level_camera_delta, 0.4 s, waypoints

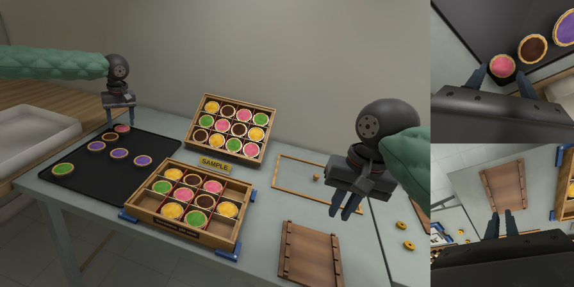R 304 371 364, 0 100 0, -95 0 32, 14. L -303 471 827, 0 100 0, -90 0 -44, 64. Camera 513, 6 53 84, 99 -11 0

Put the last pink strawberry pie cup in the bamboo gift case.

R500500500 L500511502500500500500
